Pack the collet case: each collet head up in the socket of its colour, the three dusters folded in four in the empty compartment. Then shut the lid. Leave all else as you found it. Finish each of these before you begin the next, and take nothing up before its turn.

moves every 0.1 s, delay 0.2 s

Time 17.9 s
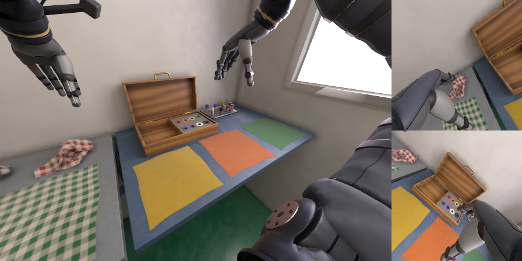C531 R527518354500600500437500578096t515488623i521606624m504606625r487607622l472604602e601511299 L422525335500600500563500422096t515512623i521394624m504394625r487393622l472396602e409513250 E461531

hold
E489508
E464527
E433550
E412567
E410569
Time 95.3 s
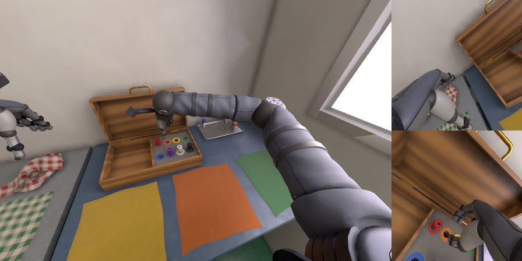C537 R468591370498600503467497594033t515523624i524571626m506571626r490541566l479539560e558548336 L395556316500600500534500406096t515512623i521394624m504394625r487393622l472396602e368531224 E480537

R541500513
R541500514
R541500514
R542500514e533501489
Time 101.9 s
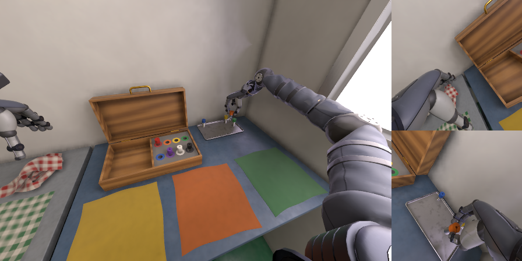C537 R544586403500600500433500574016t515530624i524561625m506560625r490542556l478541551e602553319 L395556316500600500534500406096t515512623i521394624m504394625r487393622l472396602e368531224 E480537

R465500482
R465500482e494497504
R465500483e492495505
R465499483e489495507
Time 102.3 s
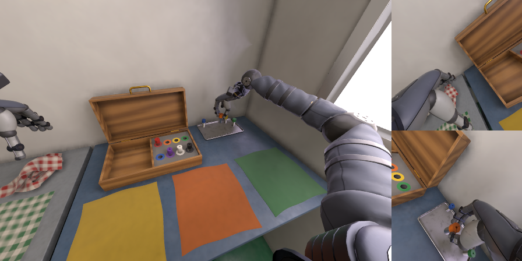C537 R531586396500600500433500574016t515530624i524561625m506560625r490542556l478541551e600553321 L395556316500600500534500406096t515512623i521394624m504394625r487393622l472396602e368531224 E480537

R465499483e487496508
R465499483
R465499483
R465500483
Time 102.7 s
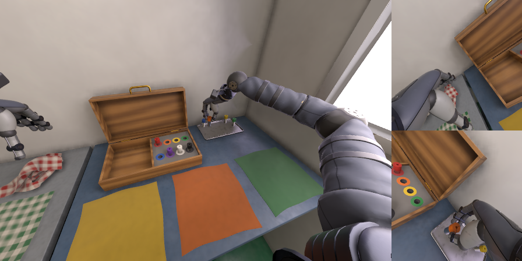C537 R514586388500600500433500574016t515530624i524561625m506560625r490542556l478541551e594550325 L395556316500600500534500406096t515512623i521394624m504394625r487393622l472396602e368531224 E480537

R464500484
R463499485
R463499486
R463499488500500501500e476493509
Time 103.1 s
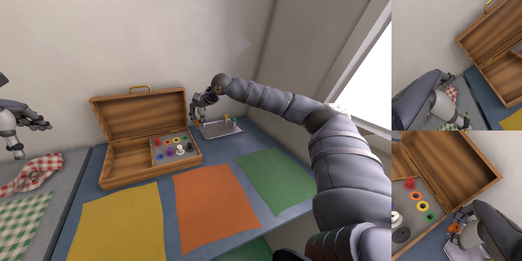C537 R498586381500600500433500574016t515530624i524561625m506560625r490542556l478541551e585549329 L395556316500600500534500406096t515512623i521394624m504394625r487393622l472396602e368531224 E480537

R463500489
R463500489
R464501488
R465501489
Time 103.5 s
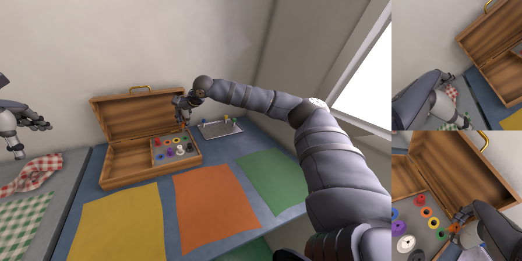C537 R482586375499600499433500574016t515530624i524561625m506560625r490542556l478541551e573548333 L395556316500600500534500406096t515512623i521394624m504394625r487393622l472396602e368531224 E480537

R470506491
R479513494
R489518496
R496517498e497506501
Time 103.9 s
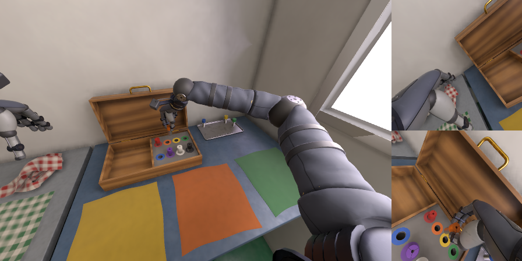C537 R468588371499600500433500574016t515530624i524561625m506560625r490542556l478541551e563548335 L395556316500600500534500406096t515512623i521394624m504394625r487393622l472396602e368531224 E480537

R499514499e501503500
R500509500
R500505500
hold
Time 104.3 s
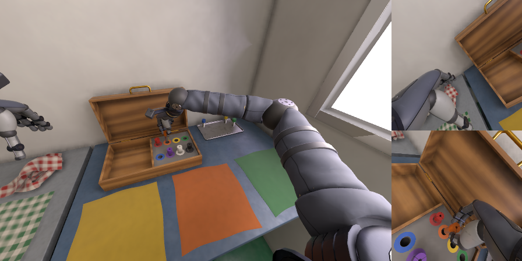C537 R466595370499600500433500574016t515530624i524561625m506560625r490542556l478541551e562550336 L395556316500600500534500406096t515512623i521394624m504394625r487393622l472396602e368531224 E480537

hold
hold
R500500500
R499501500501500499500
R499502500
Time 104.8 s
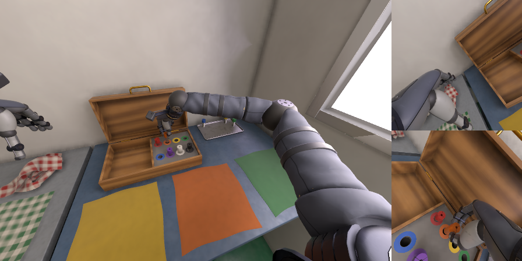C537 R466596370499600500433500574016t515530624i524561625m506560625r490542556l478541551e562551336 L395556316500600500534500406096t515512623i521394624m504394625r487393622l472396602e368531224 E480537

R500501500
R501501500
R501502500
R500503500
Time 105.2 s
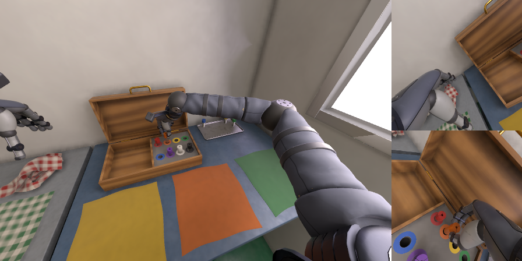C537 R466597371500600500433500574016t515530624i524561625m506560625r490542556l478541551e562551336 L395556316500600500534500406096t515512623i521394624m504394625r487393622l472396602e368531224 E480537

R500504500
R500504499
R500505499
R500505500
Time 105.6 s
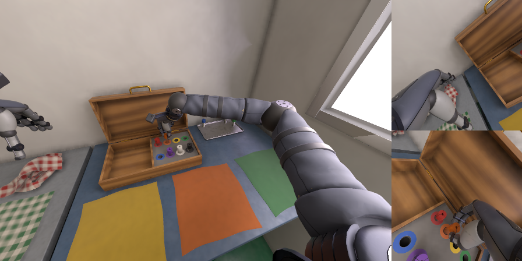C537 R466599371500600501433500574016t515530624i524561625m506560625r490542556l478541551e562552336 L395556316500600500534500406096t515512623i521394624m504394625r487393622l472396602e368531224 E480537

R500506500
R500505500
R500504500
R500502500
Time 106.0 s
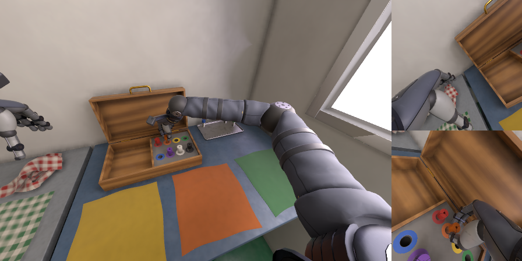C537 R466601370500600500433500574016t515530624i524561625m506560625r490542556l478541551e562553336 L395556316500600500534500406096t515512623i521394624m504394625r487393622l472396602e368531224 E480537

hold
hold
R500500500t500505499i499497499m500498499
Rt500501500i500499500m500499500
Rt500498500i500502500m500502500
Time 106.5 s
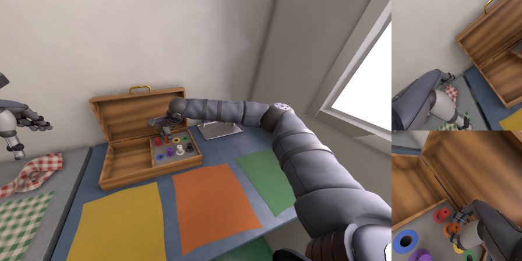C537 R466602371500600500433500574016t515530624i524561625m506560625r490542556l478541551e562554336 L395556316500600500534500406096t515512623i521394624m504394625r487393622l472396602e368531224 E480537

Rt500497500i500503500m500503500
Rt500496500i500504500m500504500
Rt500492500i500509500m500510500r500499502l500499502
Rt500494500i500508500m500510500r500497503l501497503
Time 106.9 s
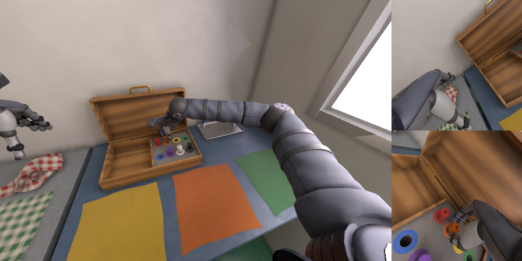C537 R466602371500600500433500574021t515527624i524564625m506562625r490542556l478541551e562554336 L395556316500600500534500406096t515512623i521394624m504394625r487393622l472396602e368531224 E480537

Ri500506500r500499506l500498505
Ri500503500r500499504l500499503
Rr500500503l500500502
Rr500500502l501500502
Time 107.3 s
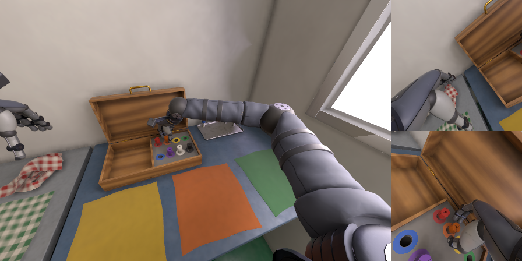C537 R466602371500600500433500574037t515521624i524572625m506573625r490540561l478539556e562554336 L395556316500600500534500406096t515512623i521394624m504394625r487393622l472396602e368531224 E480537

R500499499r500500502l501499502
Rr500500502l501500502
R500499500r500500502l500500502
Rr500500502
hold
R500499500
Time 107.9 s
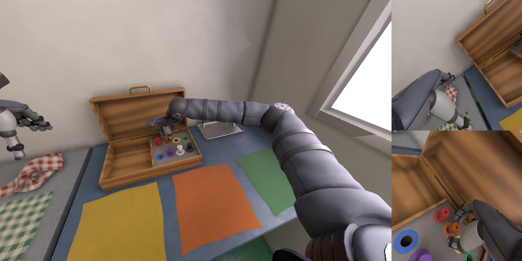C537 R466602371500600500433500574037t515521624i524573625m506573625r490540565l479539559e562554336 L395556316500600500534500406096t515512623i521394624m504394625r487393622l472396602e368531224 E480537

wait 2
R501494500t500502500i500499500m500499500
R501487500t501507499i500497499m500497499r500501498l500501499
R504480501t500502500i500499500m500499500r500501500l500501500
R509478503t500498500r500500501l500500501
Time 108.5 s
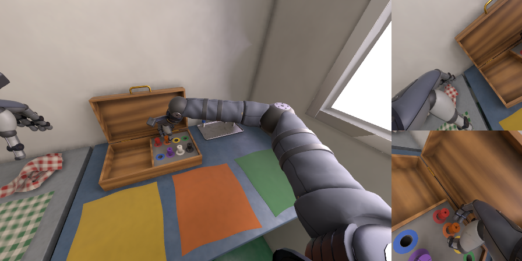C537 R466601371500600500433500574037t515521624i524573625m506573625r490540566l479539559e562553336 L395556316500600500534500406096t515512623i521394624m504394625r487393622l472396602e368531224 E480537

R521483506t500496501m500501501
R532490510e526495495
R539496513m500501500e531498493
R542498513e533500491
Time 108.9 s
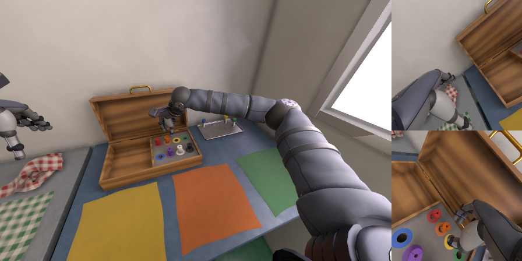C537 R470593372500600501433500574035t515522624i524572625m506572625r490540566l478539560e566550335 L395556316500600500534500406096t515512623i521394624m504394625r487393622l472396602e368531224 E480537

R543500513
R542500513
R542500514
R542500516
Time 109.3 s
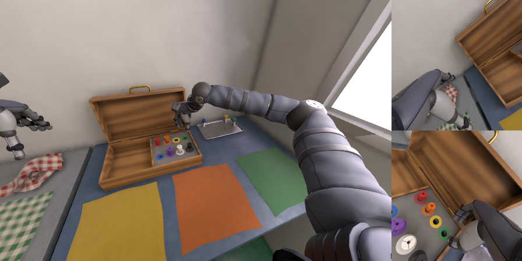C537 R490591378500600501433499574037t515521624i524572625m506573625r490540566l478539560e583550330 L395556316500600500534500406096t515512623i521394624m504394625r487393622l472396602e368531224 E480537

R540500518499502500500
R539500521500503500500e517500491
R538500523500504500500e514499492
R537500524500504500500e510501494
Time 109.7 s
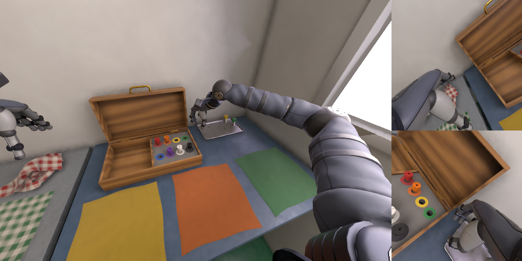C537 R506591385500600500433500575037t515521624i524572625m506573625r490540566l478539560e591552326 L395556316500600500534500406096t515512623i521394624m504394625r487393622l472396602e368531224 E480537

R537500525500504500500e509501494
R537499525500504500500
R537499524500504500500
R537501524500504500500
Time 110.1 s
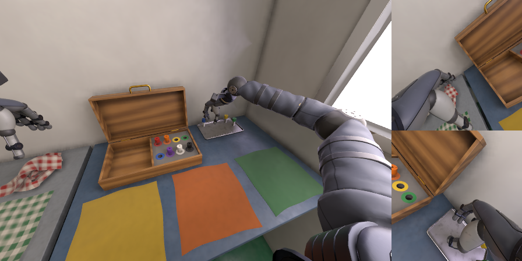C537 R522591395500600500438500578037t515521624i524572625m506573625r490540566l478539560e597552323 L395555316500600500534500406096t515512623i521394624m504394625r487393622l472396602e368531224 E480537

R536500525500504499500
R536500525500504499500
R536500524501503500500
R536501523501504500500
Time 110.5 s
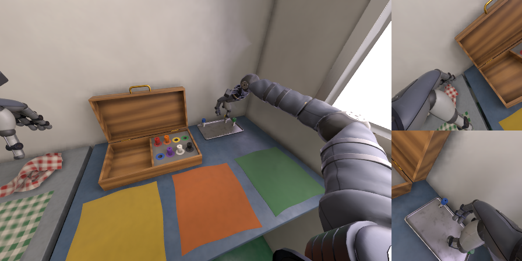C537 R540591407500600499443500582037t515521624i524572625m506573625r490540566l478539560e598553322 L395556316500600500534500406096t515512623i521394624m504394625r487393622l472396602e368531224 E480537

R534503522500504500500e494499504
R528507519500503500500e492499506
R519514513
R510518507
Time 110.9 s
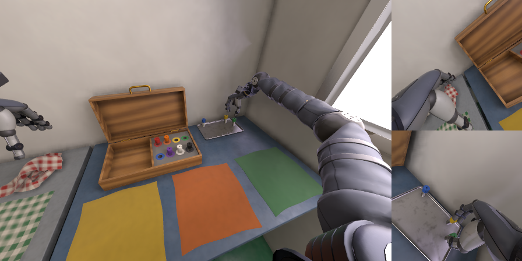C537 R555593417499600500447500585037t515521624i524572625m506573625r490540566l478539560e595555324 L394557316500600500534500406096t515512623i521394624m504394625r487393622l472396602e368532224 E480537

R504515503
R501511500
hold
R500501500500501500500
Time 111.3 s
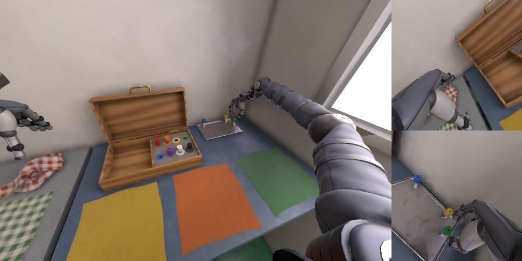C537 R559599420500600500448500585037t515521624i524572625m506573625r490540566l478539560e595557324 L395556316500600500534500406096t515512623i521394624m504394625r487393622l472396602e368531224 E480537

R500500500
hold
Rt500501500
R500502500t500506499i500498500m500498500r500500499l501500499
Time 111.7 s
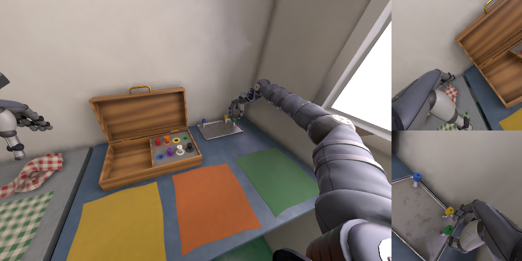C537 R559600420500600500449500586037t515521624i524572625m506573625r490540566l478539560e595557324 L395556316500600500534500406096t515512623i521394624m504394625r487393622l472396602e368531224 E480537

R500505500t500502500i500499500r499500500
R500509500t500504500i500498500r500500499
R500511500t500498500i500500501r500500501
R501511499i500501500
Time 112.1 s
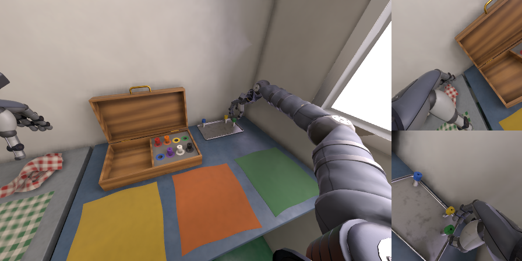C537 R559602420500600500449500586032t515524624i524571625m506571625r490540566l479539559e595557324 L395556316500600500534500406096t515512623i521394624m504394625r487393622l472396602e368531224 E480537

R501510499i500501500l500500501
R500508500
R500506500
R500503500r500500499
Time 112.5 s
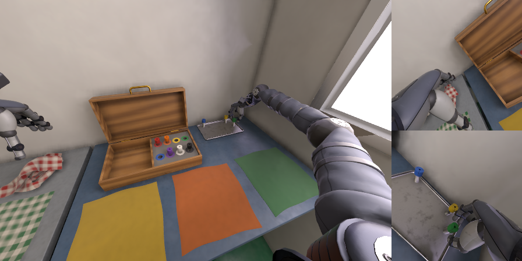C537 R559607420500600500449500586034t515522624i524571625m506571625r490540567l479539560e595560324 L395556316500600500534500406096t515512623i521394624m504394625r487393622l472396602e368531224 E480537

hold
hold
Rt500508500i500491500m500492500
Rt500501500i500499500m500499500
Rt500506499i500497499m500497499r500500499l500501498
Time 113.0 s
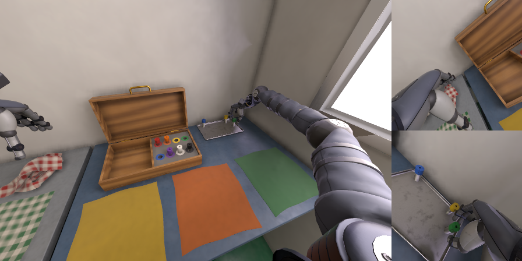C537 R559607420500600500449500586033t515523624i524571625m506571625r490540566l479539560e595560324 L395556316500600500534500406096t515512623i521394624m504394625r487393622l472396602e368531224 E480537

Rt500503500i500494500m500495500r500500501l500501500
Rt500503500i500495500m500496500r500500501
Rt500502501i500496501m500496501r500500501l500500501
Rt500503500m500497500
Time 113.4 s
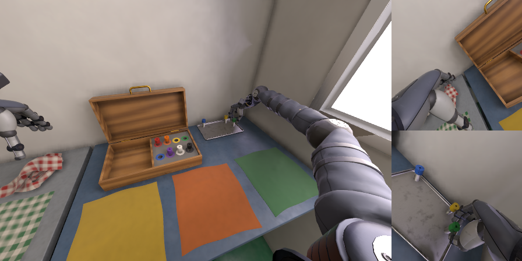C537 R559607420500600500449500586020t515529624i524563626m506564625r490540566l479540560e595560324 L395556316500600500534500406096t515512623i521394624m504394625r487393622l472396602e368531224 E480537

Rt500502499i499497499m500499499r500500499
Rt500506498i499495498m500498498r500500497l500500498
Rt501509497i499493497m500496498l501500497
Ri499494498r500500497
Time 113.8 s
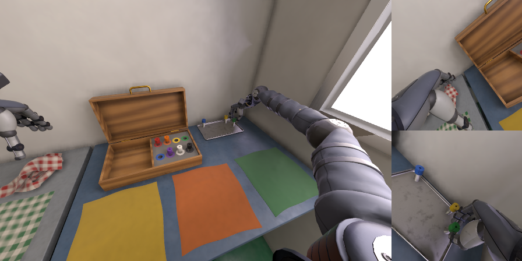C537 R559607420500600500449500586018t515529624i524563626m506562625r490540566l478539560e595560324 L395556316500600500534500406096t515512623i521394624m504394625r487393622l472396602e368531224 E480537

Rt501509498r500500497l501501497
Rt501509498r500500497
Rr500500497l500500498
Ri499494499r500500497l500500498
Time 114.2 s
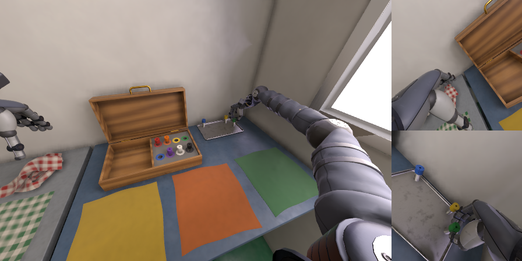C537 R559608420500600500449500586016t515530624i523562625m506561624r490540562l479540556e595560324 L395556316500600500534500406096t515512623i521394624m504394625r487393622l472396602e368531224 E480537

R500497500
R500492500i499493498m500497499r500501497l500501498
R500486500
R499480500l500501498
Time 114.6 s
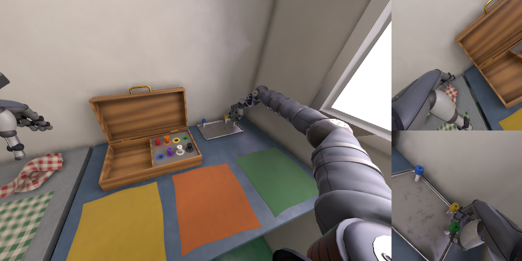C537 R560606420500600500449500586016t515530624i523562626m506561624r490540559l479540553e595560324 L395556316500600500534500406096t515512623i521394624m504394625r487393622l472396602e368531223 E480537

R499475499
R500470500r499501499
R497468497e499486500
R490468493e502483497
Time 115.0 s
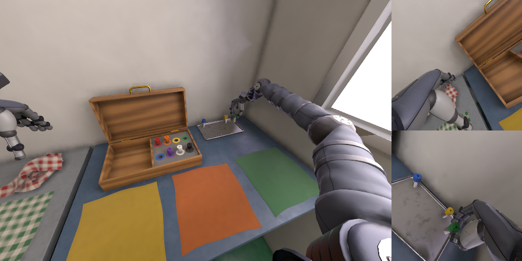C537 R559596420500600500449500586016t515530624i524562625m506561624r490541557l478541552e595556324 L395556316500600500534500406096t515512623i521394624m504394625r487393622l472396602e368531224 E480537

R481476487r500502499e505487496
R473487482e506495496
R469497479e507500495
R468499478
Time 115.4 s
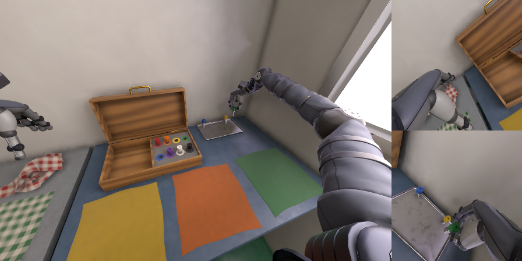C537 R552586415500600500449500586016t515530624i524562625m506561624r490543556l478542551e596551323 L394556316500600500534500406096t515512623i521394624m504394625r487393622l472396602e368531224 E480537

R468499478
R467499477
R467499478
R467500478
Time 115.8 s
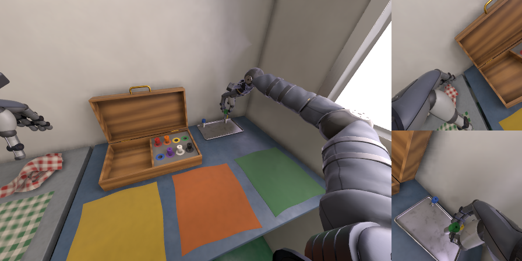C537 R538586405500600500449500586016t515530624i524562625m506561624r490543556l478541551e598551322 L395556316500600500534500406096t515512623i521394624m504394625r487393622l472396602e368531224 E480537

R467500478e496494502
R467500478e493494504
R467499478
R467500479
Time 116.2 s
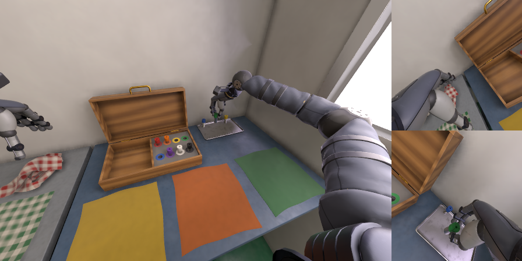C537 R523586396500600500449500586016t515530624i524562625m506561624r490543556l478541551e596549323 L394556316500600500534500406096t515512623i521394624m504394625r487393622l472396602e368531224 E480537

R466499481t502510498m500496499
R465499482
R465500483
R464500484e481494509
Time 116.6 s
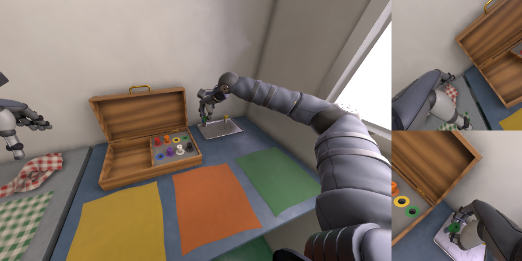C537 R510585388500600500449500586016t515530624i524562625m506560624r490543556l478541551e593549325 L395556316500600500534500406096t515512623i521394624m504394625r487393622l472396602e368531224 E480537

R464500485
R466501486
R471507487500500501500
R479513491
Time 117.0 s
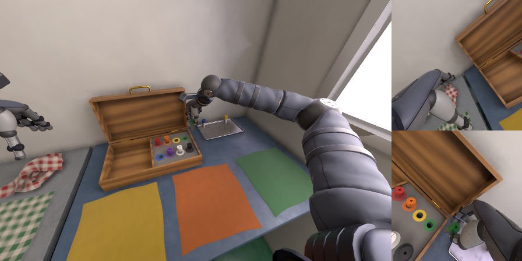C537 R493587380500600500449500586016t515530624i524562625m506560625r490543556l478541551e581547330 L395556316500600500534500406096t515512623i521394624m504394625r487393622l472396602e368531224 E480537

R488517494
R495517497
R499514499i500495498m499496498
R500509500
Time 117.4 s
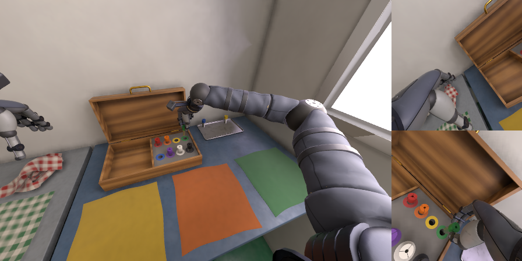C537 R487593377499600500449500586016t515530624i524562625m506560625r490543556l478541551e577550332 L395556316500600500534500406096t515512623i521394624m504394625r487393622l472396602e368531224 E480537

R500505500
R500502500
hold
hold
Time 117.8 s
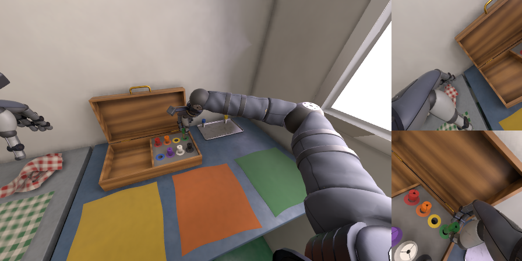C537 R487596378499600500449499586015t515531624i525563625m505560624r490543556l478541551e577551332 L395556316500600500534500406096t515512623i521394624m504394625r487393622l472396602e368531224 E480537

R501500500501500499500
R501501501501500498500
R501502501
R500502500
R500502500
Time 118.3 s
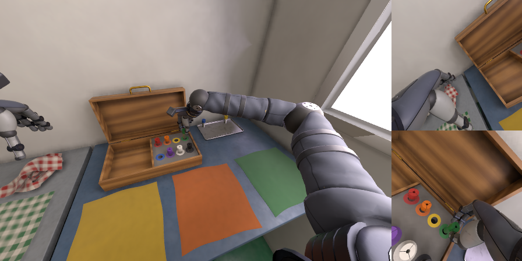C537 R487596378500600501449499586015t516531624i525563625m505560624r490543556l478541551e577551332 L395556316500600500534500406096t515512623i521394624m504394625r487393622l472396602e368531224 E480537

R500502500
R500503500e499497500
R500504500
R500504500
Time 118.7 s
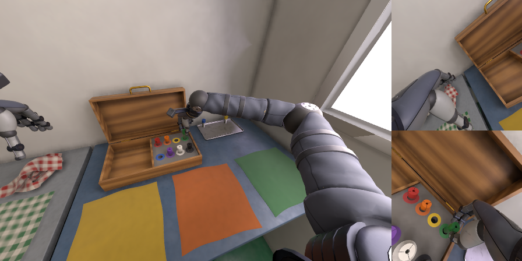C537 R487598378501600501449500586015t516531624i525562625m505560624r490543556l478541551e577551332 L395556316500600500534500406096t515512623i521394624m504394625r487393622l472396602e368532224 E480537

R500505500
R500505500
R500505500
R500505499
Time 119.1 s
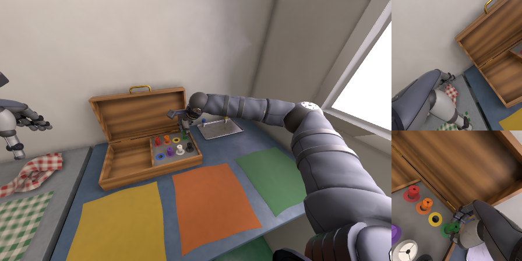C537 R487599378501600501449500586015t516531624i525562625m505559624r490543556l478541551e577551332 L395556316500600500534500406096t515512623i521394624m504394625r487393622l472396602e368531224 E480537

R500504500
R501503500
hold
R500501500
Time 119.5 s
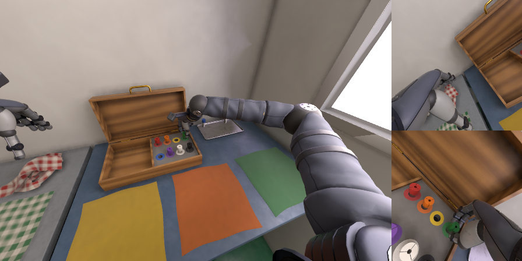C537 R487602378501600501449500586015t516531624i525562625m505559624r490543556l478541551e577552332 L395556316500600500534500406096t515512623i521394624m504394625r487393622l472396602e368531224 E480537

hold
R500501500
hold
Rt501507498i499495499m500498499
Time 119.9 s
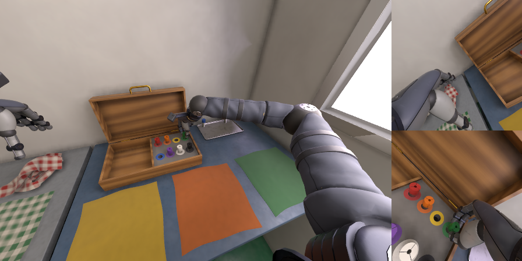C537 R487602378500600501449500586015t516531624i525562625m505559624r490543556l478541551e577553332 L395556316500600500534500406096t515512623i521394624m504394625r487393622l472396602e368531224 E480537

Rt500502500i499498500m500499500
Rt500499500i500501500m500501500
Rt500498500i500502500m500502500
Rt500497500i500503500m500504500
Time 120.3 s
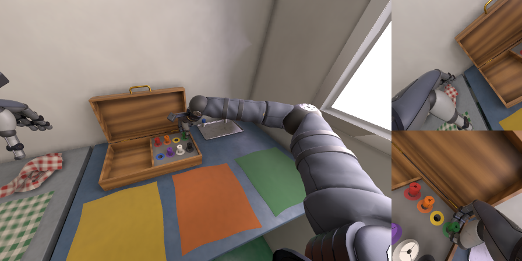C537 R487602378500600501449500586016t515530624i525563626m505560624r490543556l478541551e577553332 L395556316500600500534500406096t515512623i521394624m504394625r487393622l472396602e368531224 E480537

Rt500496500i500504500m500505500
Rt500492500i500508500m500510501r500498504l500499502
Rm500509501r500499503l501498506
R500499500i499505500m501507501r500498507
